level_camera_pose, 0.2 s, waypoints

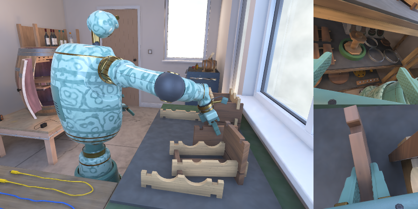R 283 385 817, 45 89 2, 4 0 -100, 18. L -210 497 1321, 69 36 -62, -60 -20 -78, 110. Base. Camera 487, 0 30 95, 100 -1 0
R571596454545589502504500400018 L448624580569536438440480422110 B500500500

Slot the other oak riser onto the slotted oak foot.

R571589454546589501502500400000
